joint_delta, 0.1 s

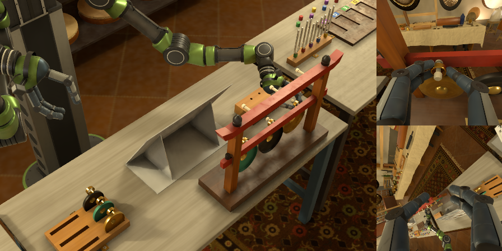R joints 24 79 92 65 -96 159, 670 -318 710, 58 34 -74, -45 -63 -64, 40, tips 0 -28 145, 12 28 147, -12 29 146. L joints 41 40 57 71 -83 14, 761 547 213, 96 5 -29, 0 -99 -16, 21, tips 0 20 145, 12 -18 146, -12 -19 146. Torso joints 514. Base. Camera 1518 -728 1587, -50 48 -72, 69 73 1

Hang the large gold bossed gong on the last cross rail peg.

R500500500500500500501t500500500i500500500m500500500 L500500496500502496485t500485495i500511496m500513495 B500500500
